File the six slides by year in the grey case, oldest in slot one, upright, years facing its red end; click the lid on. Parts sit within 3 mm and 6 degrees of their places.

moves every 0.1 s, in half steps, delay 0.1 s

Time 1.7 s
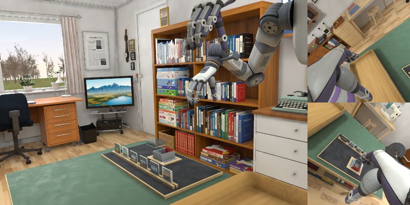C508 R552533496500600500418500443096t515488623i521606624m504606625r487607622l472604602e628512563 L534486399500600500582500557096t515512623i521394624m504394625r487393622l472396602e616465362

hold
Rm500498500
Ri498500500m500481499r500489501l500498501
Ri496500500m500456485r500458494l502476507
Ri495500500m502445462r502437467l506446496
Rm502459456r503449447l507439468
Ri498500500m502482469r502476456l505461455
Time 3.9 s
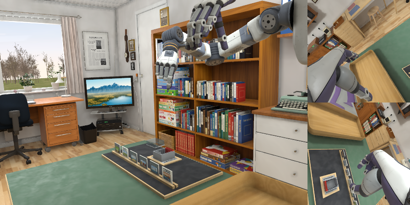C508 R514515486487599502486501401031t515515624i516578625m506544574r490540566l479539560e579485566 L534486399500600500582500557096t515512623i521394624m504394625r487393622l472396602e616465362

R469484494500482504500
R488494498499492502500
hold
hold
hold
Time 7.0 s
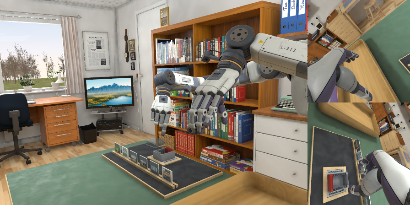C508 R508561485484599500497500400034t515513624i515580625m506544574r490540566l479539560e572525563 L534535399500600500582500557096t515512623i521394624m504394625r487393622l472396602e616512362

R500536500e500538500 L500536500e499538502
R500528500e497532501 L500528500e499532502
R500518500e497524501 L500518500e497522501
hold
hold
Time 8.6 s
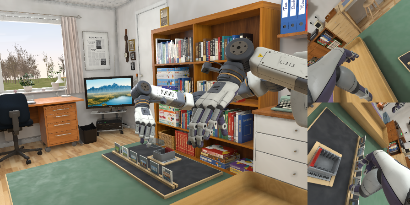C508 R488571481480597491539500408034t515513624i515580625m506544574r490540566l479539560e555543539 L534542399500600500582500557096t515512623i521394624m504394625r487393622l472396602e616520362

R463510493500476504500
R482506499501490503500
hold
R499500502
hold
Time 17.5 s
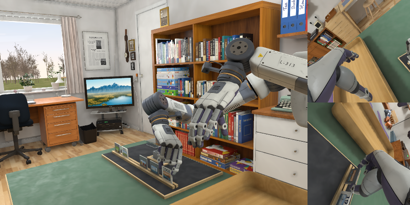C508 R509577435478597485557500418030t515515624i515577625m506544572r491540565l479539558e552553519 L534542399500600500582500557096t515512623i521394624m504394625r487393622l472396602e616520362

R503422520500536500500t500505500l500501498
R502438533500556500500m500500498r499501498
R503464540500568500500
R503486543498574499500
R504494541498574499500
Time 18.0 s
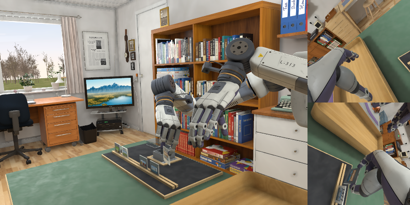C508 R509563442475597494525501403030t515515624i515577625m506544569r490541561l479540555e553549528 L534542399500600500582500557096t515512623i521394624m504394625r487393622l472396602e616520362

R503498540500574500500
R503498540500574500500
R502500542500576500500
R501500544500576500500
R499500543500576500500
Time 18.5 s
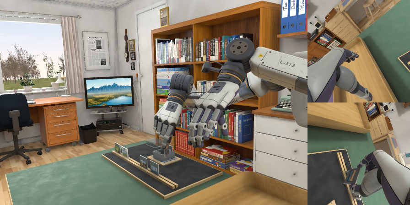C508 R510562453476597510462500407030t515515624i515577625m506544569r490541561l479540555e558547540 L534542399500600500582500557096t515512623i521394624m504394625r487393622l472396602e616520362

R500498541500576500500
R500500541500576500500
R500498541500576500500
R501500544500576500500
R501500544501574498500
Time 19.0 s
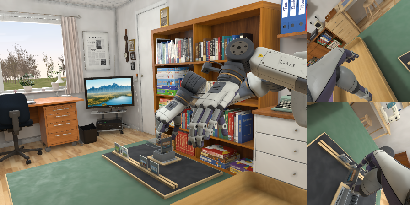C508 R510561465488597523410499455030t515515624i515577625m506544569r490541561l479540555e557549538 L534542399500600500582500557096t515512623i521394624m504394625r487393622l472396602e616520362

R500500541503568499500
R499500534501562498500t502505500i500496500e481478485
R500500530501556498500e470422513
R499498534501556498500e466380527
R500498537501556498500e471374523
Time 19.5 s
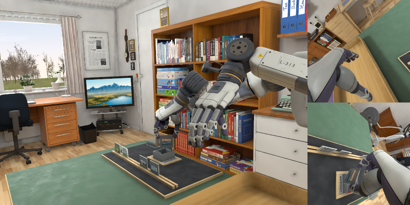C508 R511562473501597526400500504030t516516624i515577625m506544569r490541561l479540555e554544536 L534542398500600500582500557096t515512623i521394624m504394625r487393622l472396602e616520362

R500500537500556500500e480386512
R498502536500556500500t499504500e485396503
R498502536500558500500e488406498
R498502540501562498500e493418492 Le499504502
R501502544501568498500e495428488
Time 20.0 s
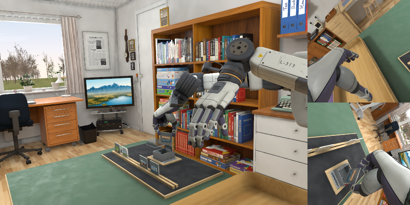C508 R511562482512597523413500550030t516516625i515577625m506544569r490541561l479540555e549516539 L534542399500600500582500557096t515512623i521394624m504394625r487393622l472396602e616521362

R499506538500560500500e497448489
R500514530500546500500e498474492
R500512516500524500500e498492495
R499506506
hold
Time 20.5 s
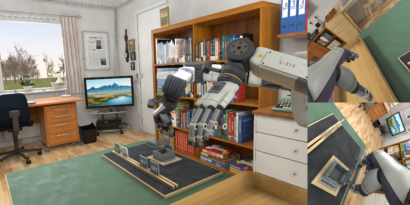C508 R511564490522596515443500582030t516516625i515577625m506544569r490541561l479540555e548506537 L534542399500600500582500557096t515512623i521394624m504394625r487393622l472396602e616521362

R501500498500500500500
hold
R500500500
R497506501
R497522501499500497500e499494497
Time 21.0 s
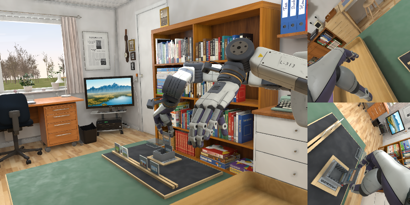C508 R511564490522596515443500582030t516516625i515577625m506544569r490541561l479540555e548506537 L534542399500600500582500557096t515512623i521394624m504394625r487393622l472396602e616521362

R498534499497500496500e499494497
R498536499e497500494
R500536500e497506496
R500534500
R500534500
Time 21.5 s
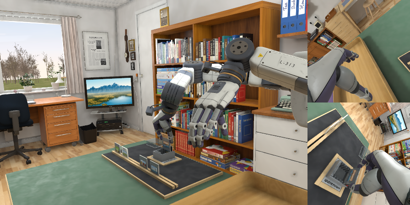C508 R511571490523596514443502582030t516516625i515577625m506544569r490541561l479540555e548506536 L534542399500600500582500557096t515512623i521394624m504394625r487393622l472396602e616521362

R500530500
R500526500
R500514500
hold
hold
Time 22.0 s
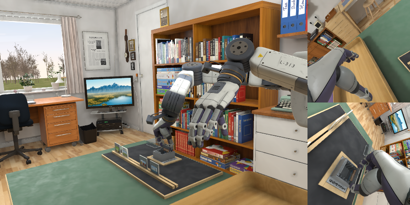C508 R511578490523596514443502582030t516516625i515577625m506544569r490541561l479540555e547508535 L534542399500600500582500557096t515512623i521394624m504394625r487393622l472396602e616521362

Ri500496500
Rt500501500i500499500
Rt500499500i500501500
Rt500497500i500503500
Rt500497500i500503500
hold
R500498500t500499500m500500502r500500502l500500502
